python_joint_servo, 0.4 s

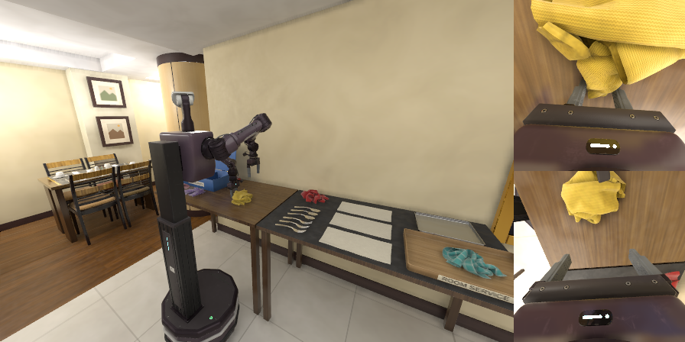R joints 119 24 -127 97 -63 24 69, 510 -131 241, 0 0 -100, 100 1 0, 110. L joints 85 12 -127 71 -52 7 63, 519 94 12, 0 0 -100, -100 0 0, 47. Torso joints 802. Base. Camera -664 -966 656, 80 55 -26, 56 -83 -3
right.servo_j([2.085, 0.424, -2.213, 1.685, -1.107, 0.414, 1.199])
right.gripper.move(0.110)
left.servo_j([1.491, 0.211, -2.213, 1.236, -0.916, 0.124, 1.099])
left.gripper.move(0.047)
torso.move(0.802)
base.move(0.000, 0.000, 0.000)

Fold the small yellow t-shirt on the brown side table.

left.servo_j([1.492, 0.211, -2.213, 1.234, -0.918, 0.125, 1.098])
left.gripper.move(0.031)
